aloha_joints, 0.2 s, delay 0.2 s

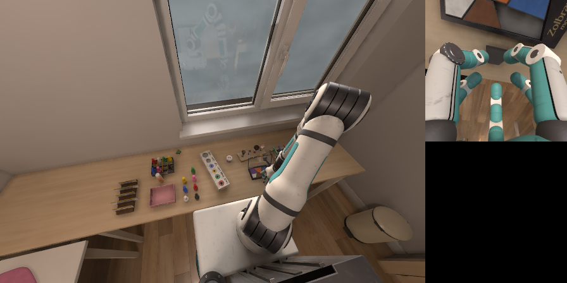R joints 47 36 132 -1 12 85, 308 -265 56, 0 0 -100, -66 -76 0, 44, tips 0 -30 146, 29 -9 146, 17 25 147, -18 24 147, -29 -9 147. Torso joints 746. Base. Camera 16 168 908, 62 -14 -77, -21 -98 0
[0.817, 0.632, 2.302, -0.013, 0.204, 1.482, 0.28, 0.000, -0.030, 0.146, 0.029, -0.009, 0.146, 0.017, 0.025, 0.147, -0.018, 0.024, 0.147, -0.029, -0.009, 0.147, 0.746, 0.000, 0.000, 0.000]

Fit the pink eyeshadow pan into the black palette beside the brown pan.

[0.836, 0.625, 2.319, -0.008, 0.195, 0.845, 0.28, 0.000, -0.030, 0.146, 0.029, -0.010, 0.146, 0.018, 0.025, 0.147, -0.018, 0.024, 0.147, -0.029, -0.009, 0.147, 0.747, 0.000, 0.000, 0.000]
